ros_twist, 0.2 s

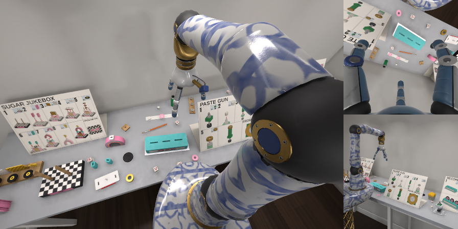R 392 60 379, 0 0 -100, 0 100 0, 142, tips 0 -82 147, 71 41 147, -71 41 147. Base. Camera 14 143 779, 60 -6 -79, -11 -99 0

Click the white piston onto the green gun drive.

twist: {linear: {x: 0.062, y: 0.021, z: -0.071}, angular: {x: 0.00, y: 0.00, z: 0.20}}
gripper: {position: 0.140}
thumb: {thumb_x: 0.000, thumb_y: 0.027, thumb_z: 0.000}
index: {index_x: -0.022, index_y: -0.012, index_z: 0.000}
middle: {middle_x: 0.022, middle_y: -0.012, middle_z: 0.000}
cmd_vel: {linear: {x: 0.000, y: 0.000}, angular: {z: 0.00}}
